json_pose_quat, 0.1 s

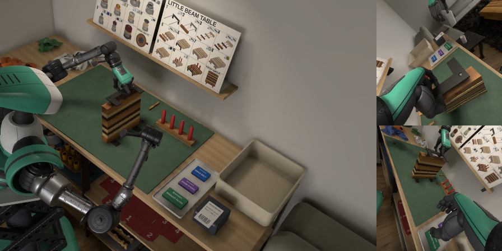R 505 -234 1110, -1 -1 -100, 46 89 -1, 52, tips 15 13 124, 21 80 126, 4 80 126, -13 81 121, -27 83 109. L 547 177 1085, 2 3 -100, -41 91 2, 12, tips 17 -28 107, 17 -64 108, 6 -45 63, -10 -43 56, -22 -42 51. Base. Camera 45 -1182 2232, 41 62 -67, 89 -44 14
{"right": {"position": [0.505, -0.234, 1.110], "rotation": [0.005, -0.237, -0.972, 0.006], "gripper": 0.052, "thumb": [0.015, 0.013, 0.124], "index": [0.021, 0.080, 0.126], "middle": [0.004, 0.080, 0.126], "ring": [-0.013, 0.081, 0.121], "little": [-0.027, 0.083, 0.109]}, "left": {"position": [0.547, 0.177, 1.085], "rotation": [0.011, -0.209, 0.978, 0.013], "gripper": 0.012, "thumb": [0.017, -0.028, 0.107], "index": [0.017, -0.064, 0.108], "middle": [0.006, -0.045, 0.063], "ring": [-0.010, -0.043, 0.056], "little": [-0.022, -0.042, 0.051]}, "base": [0.000, 0.000, 0.000]}

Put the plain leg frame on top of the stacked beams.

{"right": {"gripper": 0.053, "thumb": [0.015, 0.012, 0.124], "index": [0.021, 0.081, 0.126]}, "left": {"position": [0.547, 0.176, 1.082], "rotation": [0.012, -0.209, 0.978, 0.012], "gripper": 0.000, "thumb": [0.018, -0.038, 0.102], "index": [0.020, -0.052, 0.101], "middle": [0.006, -0.044, 0.064], "ring": [-0.010, -0.044, 0.056]}}
